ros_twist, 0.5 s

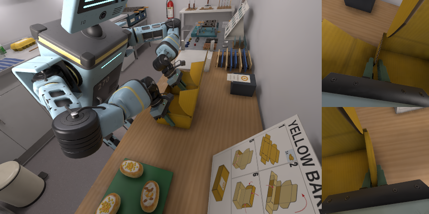R 500 -121 25, 53 -2 -84, 3 -100 5, 11. L 511 122 37, 66 0 -75, 2 -100 1, 13. Base. Camera 645 -554 533, -31 68 -67, 94 33 -9

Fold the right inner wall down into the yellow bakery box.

right_twist: {linear: {x: 0.000, y: 0.000, z: 0.000}, angular: {x: 0.00, y: 0.00, z: 0.00}}
right_gripper: {position: 0.009}
left_twist: {linear: {x: 0.000, y: 0.000, z: -0.001}, angular: {x: 0.00, y: 0.01, z: 0.00}}
left_gripper: {position: 0.007}
cmd_vel: {linear: {x: 0.000, y: 0.000}, angular: {z: 0.000}}
